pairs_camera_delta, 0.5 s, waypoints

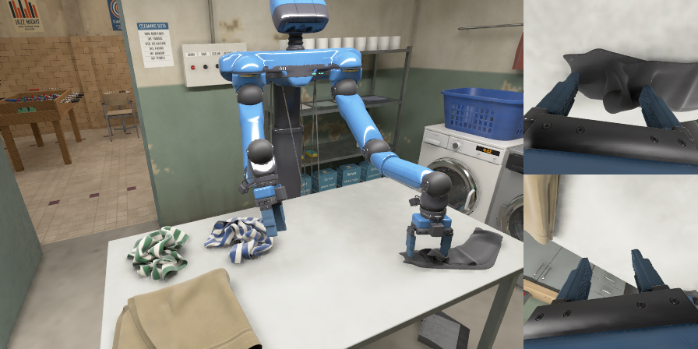R 42 154 853, 21 98 -4, 41 -5 91, 60. L 513 239 945, 5 94 32, 100 -3 -7, 92. Base. Camera 1476, -3 -92 -39

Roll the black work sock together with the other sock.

R: position x=+0 y=+0 z=+0 | L: position x=+0 y=+14 z=+6 | base forward=+0 left=+0 turn_left=+0.0
